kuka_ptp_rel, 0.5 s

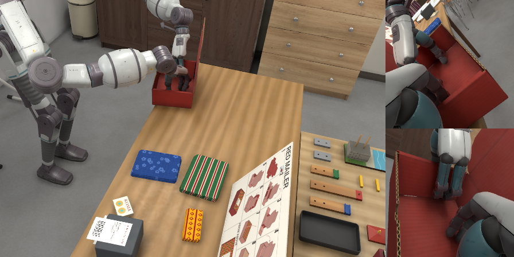R joints 58 30 -54 85 65 -58 -26, 722 -40 23, 0 1 -100, 46 89 0, 56, tips 22 20 153, 30 96 155, 6 97 155. L joints 56 38 -53 91 72 -57 -49, 701 117 33, 18 3 -98, -18 98 0, 44, tips 21 -26 153, 30 -92 155, 6 -90 155. Torso joints 524. Base. Camera 1076 -1407 1050, -14 73 -66, 97 25 8

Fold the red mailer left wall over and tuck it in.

R: GRIP(56.7)
L: PTP_REL {A1 -0.13, A2 -0.25, A3 -0.08, A4 -0.56, A5 0.00, A6 0.26, A7 -0.41}
L: GRIP(35.7)
L: SET_thumb({thumb_x 0.2, thumb_y -6.4, thumb_z 0.5})
L: SET_index({index_x 0.0, index_y -1.2, index_z 0.4})
